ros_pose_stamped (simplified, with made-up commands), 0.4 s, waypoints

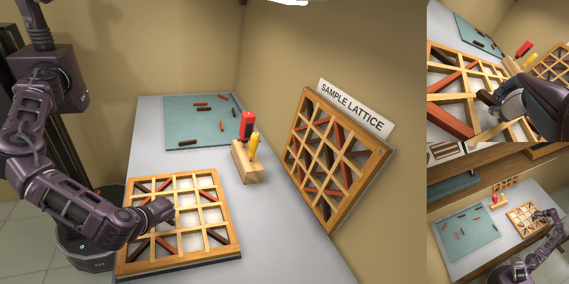R 400 -512 58, 13 21 -97, 70 67 24, 8, tips 13 29 104, 20 49 106, 6 50 105, -8 35 48, -18 35 44. Base. Camera 440 -889 614, 19 77 -61, 98 -21 5
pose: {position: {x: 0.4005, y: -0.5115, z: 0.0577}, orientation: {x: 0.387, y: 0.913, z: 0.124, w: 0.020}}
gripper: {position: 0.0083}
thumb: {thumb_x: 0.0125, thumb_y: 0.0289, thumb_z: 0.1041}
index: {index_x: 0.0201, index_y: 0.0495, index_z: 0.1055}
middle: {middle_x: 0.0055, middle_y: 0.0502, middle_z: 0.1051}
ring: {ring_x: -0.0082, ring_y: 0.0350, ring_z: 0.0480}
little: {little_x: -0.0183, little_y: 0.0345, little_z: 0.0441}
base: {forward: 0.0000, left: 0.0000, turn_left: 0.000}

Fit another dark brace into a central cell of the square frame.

pose: {position: {x: 0.4016, y: -0.5109, z: 0.0479}, orientation: {x: 0.399, y: 0.905, z: 0.150, w: 0.015}}
gripper: {position: 0.0000}
thumb: {thumb_x: 0.0135, thumb_y: 0.0349, thumb_z: 0.1021}
index: {index_x: 0.0195, index_y: 0.0459, index_z: 0.1040}
middle: {middle_x: 0.0045, middle_y: 0.0462, middle_z: 0.1031}
ring: {ring_x: -0.0083, ring_y: 0.0342, ring_z: 0.0485}
little: {little_x: -0.0180, little_y: 0.0340, little_z: 0.0444}
base: {forward: 0.0000, left: 0.0002, turn_left: -0.001}
